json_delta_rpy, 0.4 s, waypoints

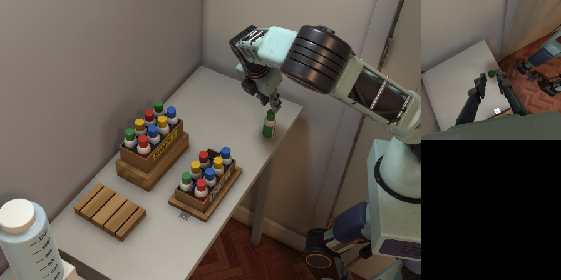R 350 -264 146, -24 -34 -91, -82 57 0, 27. Camera 373 817 1153, 8 -67 -74, -99 -15 3

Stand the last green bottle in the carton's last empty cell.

{"arm": {"position": {"x": -3.2, "y": -3.5, "z": -16.1}, "rotation": {"roll": 0.0, "pitch": 0.0, "yaw": 0.1}, "grip": 0.28}}
